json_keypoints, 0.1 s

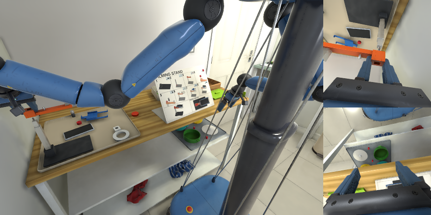R 226 -208 42, 35 0 -94, 0 100 0, 94. L 375 772 258, 57 0 -82, 0 100 0, 31. Base. Camera -307 584 538, 75 -44 -50, -51 -86 -1
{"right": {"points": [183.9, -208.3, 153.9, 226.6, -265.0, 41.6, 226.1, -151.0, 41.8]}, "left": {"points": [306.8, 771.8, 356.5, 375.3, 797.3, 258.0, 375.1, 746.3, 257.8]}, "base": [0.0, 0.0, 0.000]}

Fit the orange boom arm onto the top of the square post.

{"right": {"points": [184.0, -208.6, 153.9, 226.6, -265.3, 41.6, 226.2, -151.3, 41.7]}, "left": {"points": [306.9, 772.0, 352.1, 375.3, 782.0, 253.6, 375.3, 762.0, 253.5]}, "base": [0.0, 0.1, 0.000]}
